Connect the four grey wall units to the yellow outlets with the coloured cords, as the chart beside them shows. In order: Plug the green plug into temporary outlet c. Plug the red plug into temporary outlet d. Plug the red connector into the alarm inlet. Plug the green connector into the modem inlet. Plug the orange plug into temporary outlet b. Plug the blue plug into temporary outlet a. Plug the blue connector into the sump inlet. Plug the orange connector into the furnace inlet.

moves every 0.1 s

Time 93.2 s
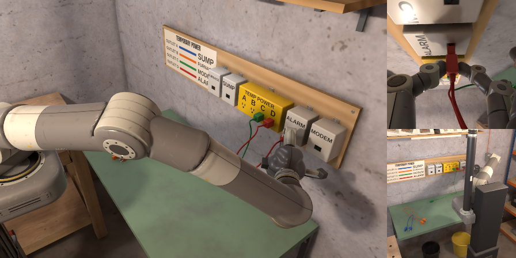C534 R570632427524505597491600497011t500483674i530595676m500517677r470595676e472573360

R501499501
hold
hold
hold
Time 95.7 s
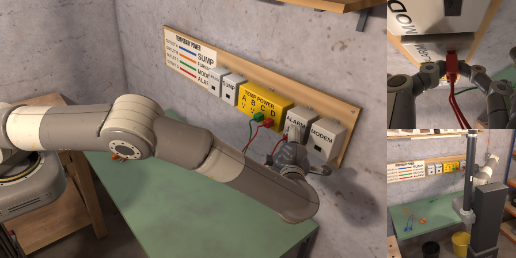C534 R573632428522506597490599496011t500483674i530595676m500517677r470595676e474576362

R503500502500500501500
R503500503500499501500
R503500503
R504500503
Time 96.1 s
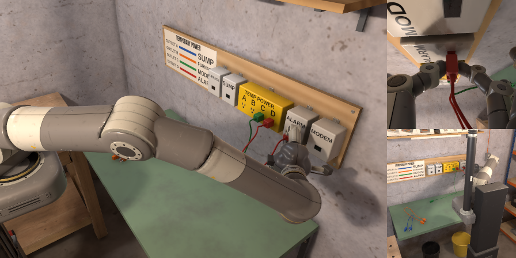C534 R573632428521507598489599495011t500483674i530595676m500517677r470595676e474577362

R504500504500500500500
hold
hold
R501501501500500500500
hold
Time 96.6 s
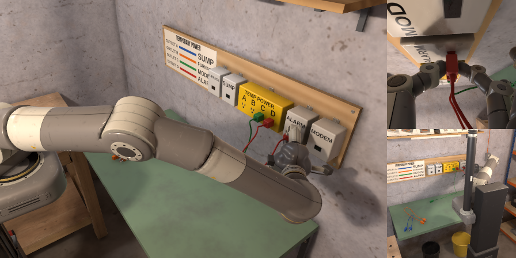C534 R573632428520507598489599495011t500483674i530595676m500517677r470595676e474578362

hold
hold
hold
hold
R502500504501503500500
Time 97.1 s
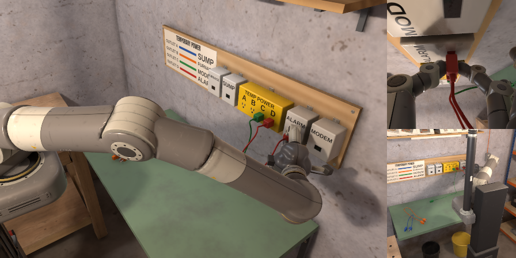C534 R573632428520507598490599495011t500483674i530595676m500517677r470595676e474578362

R503501506502506499500
R504501507501505499500
R506500507
R508500508
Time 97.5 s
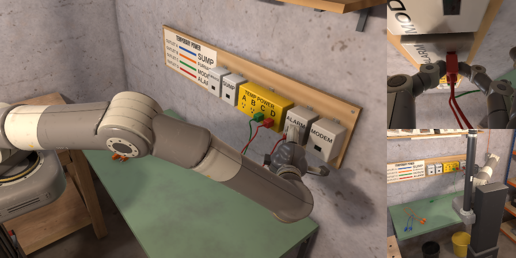C534 R573632429526505597491600497011t500483674i530595676m500517677r470595676e473575362

R509500508
R510500509
R509500509
R511501510
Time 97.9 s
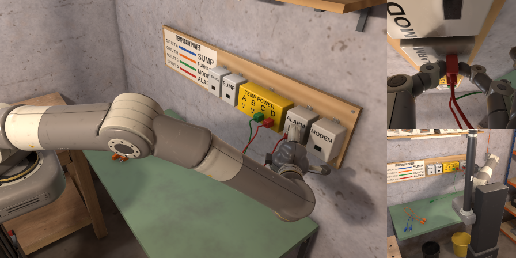C534 R574632430525505597491600497011t500483674i530595676m500517677r470595676e474576363

R513501511
R503502502500500500500
R502502503
hold
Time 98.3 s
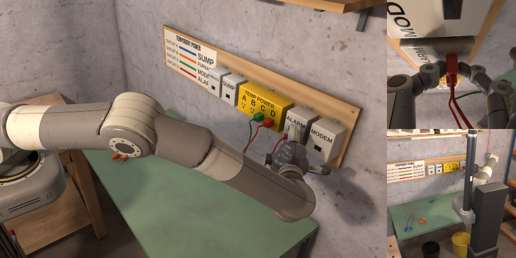C534 R574632430525505597491600497011t500483674i530595676m500517677r470595676e474575363

hold
hold
R503501504
R502501505500501501500
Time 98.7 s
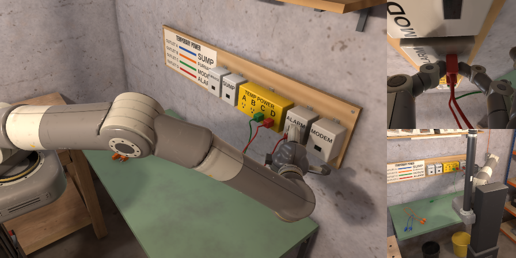C534 R574632430525505597491600497011t500483674i530595676m500517677r470595676e474576363

R500500502
R498500500
R498500499
hold
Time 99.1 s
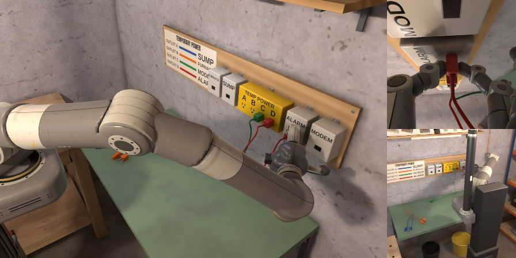C534 R574632430526505596490599497011t500483674i530595676m500517677r470595676e473574362

R498500500
R498500499
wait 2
R499500500500501500500t500514494m500477490
R500500500t500501500m500499500
R500500501t500498500m500501500
